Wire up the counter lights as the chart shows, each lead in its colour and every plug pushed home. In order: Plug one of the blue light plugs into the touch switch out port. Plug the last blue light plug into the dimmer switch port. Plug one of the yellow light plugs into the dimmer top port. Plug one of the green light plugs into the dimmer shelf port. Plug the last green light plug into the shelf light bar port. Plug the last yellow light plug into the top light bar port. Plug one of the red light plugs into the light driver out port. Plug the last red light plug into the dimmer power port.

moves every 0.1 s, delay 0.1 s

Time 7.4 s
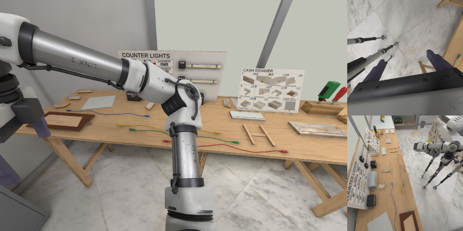C536 R426557290487599494467502594110e505543325 E518536

hold
B501502501
B504506504
B507513508
B511520512
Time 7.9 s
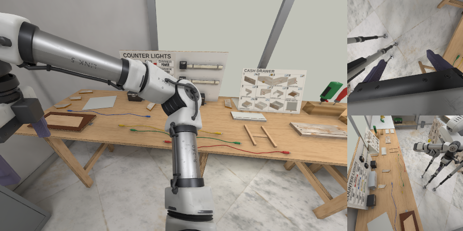C536 R426557290487599494467502594110e505543326 E518536

B514526516
B517531519
B519536521
B520539523
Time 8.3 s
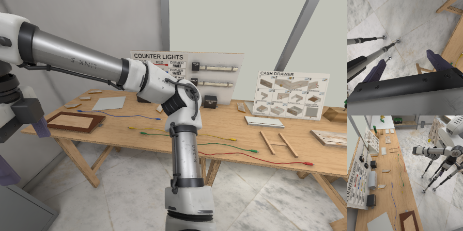C536 R426557290487599494467502594110e508543324 E518536

B521541525
B522542526
B523543526
B522542525
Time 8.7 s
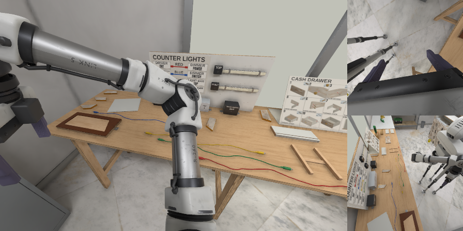C536 R426557290487599494467502594110e508543323 E518536

B521539524
B519535522
B517531519
B514527516
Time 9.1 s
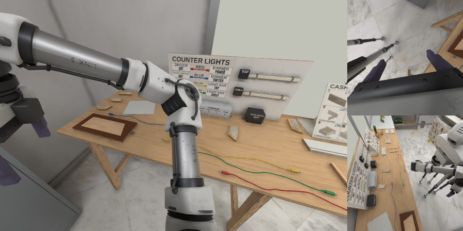C536 R426557290488599493467502594110e507543324 E518536

B511521513
B508514509
B504507505
hold
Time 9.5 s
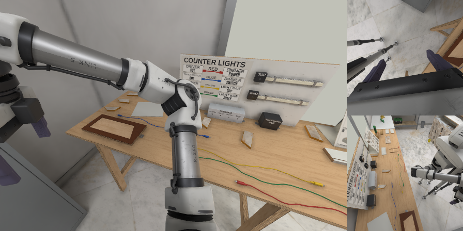C536 R426557290488599493467502594110e505543325 E518536

hold
hold
hold
hold
hold
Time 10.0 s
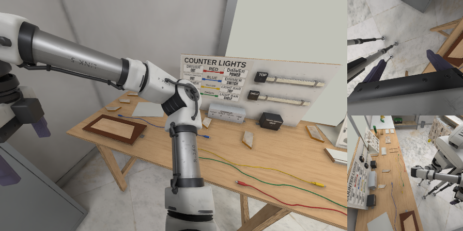C536 R426557290487599494467502594110e505543325 E518536

E498500
E481504
E454510
E428516
E418518
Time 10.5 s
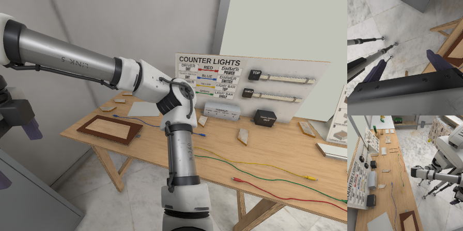C538 R418556278489599492454502589110e491542325 E510538

E431515
hold
hold
hold
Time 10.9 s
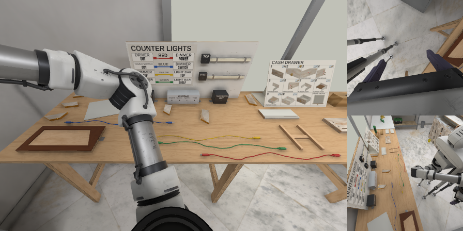C541 R408555259491599489435502576110e469541321 E497541

hold
hold
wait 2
R501501503500503501500
R503502507500506501484
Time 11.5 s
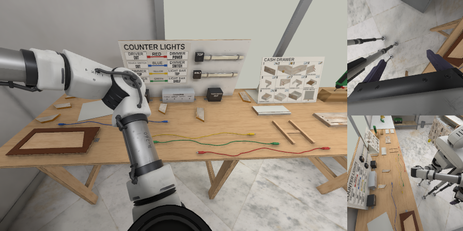C541 R408555258490599490436501577110e469541321 E496541

R506504513499510502500
R507505517499514503469
R508507520499517503500
R509507522500518503474
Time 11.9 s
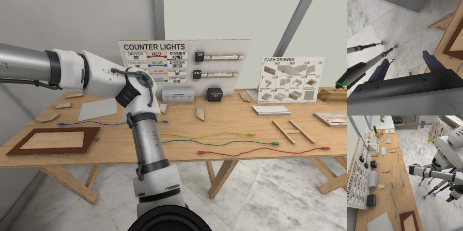C541 R411558266484598491454500589072e478543325 E496541

R510507523500519504500
R510507524499520504485
R510507524499520504500
R510508525499520503485
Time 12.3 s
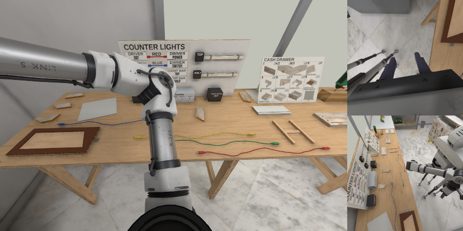C541 R415560275477597495477499597050e491544328 E496541

R510508524499520504500e529507504
R511508525500520504490e528507503
R511507525500519504500
R510507524500519503500
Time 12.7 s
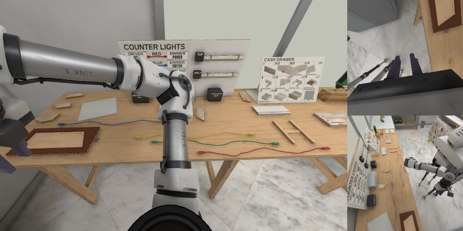C541 R420564285471596502506499600026e504547329 E496541

R511507524501520503500
R511507525502520503500
R511507526502519503500
R511508526502519503500
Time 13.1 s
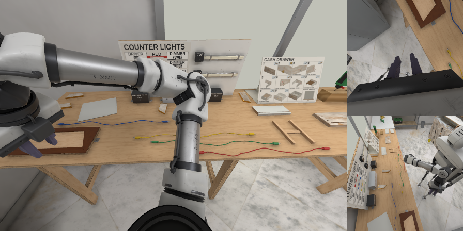C541 R425567297468594514538499593026e515547328 E496541

R512508525502520503500
R512507525502520504500e521502495
R512507525502520504500
R512508526502520503500
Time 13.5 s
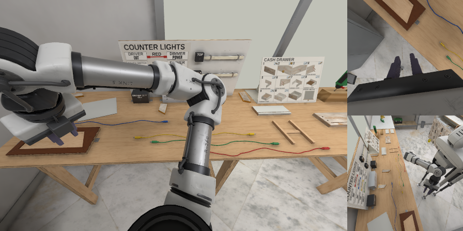C541 R430570308469592526563499578026e525548326 E496541

R512507525502520503500
R512507525503520503500
R512507525503519502500
R513507525503519501500
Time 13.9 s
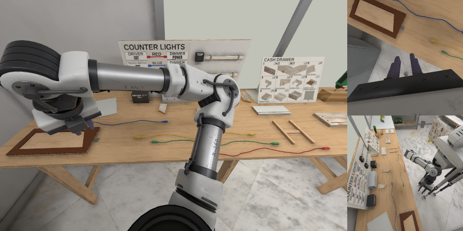C541 R435574318475589537582499557026e532546323 E496541

R513507525503520501500
R514508525504520501500e507495494
R514507525504520501500
R513507525504520501500
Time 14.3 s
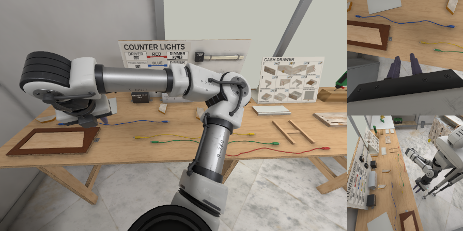C541 R440576328485587547594499534026e535543320 E496541

R513507525504520501500
R514507524504520501500
R514507524504519500500
R514508524504519500500
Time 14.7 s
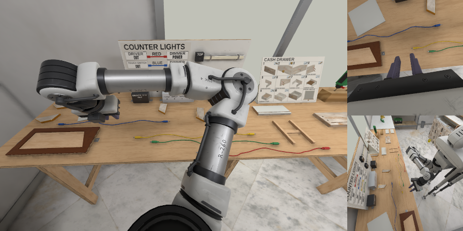C541 R446580340500584555600499502026e536539318 E496541

R514508523504520500500
R514509522504520500500
R513511521504520500500e492498503
R513514520504520499500
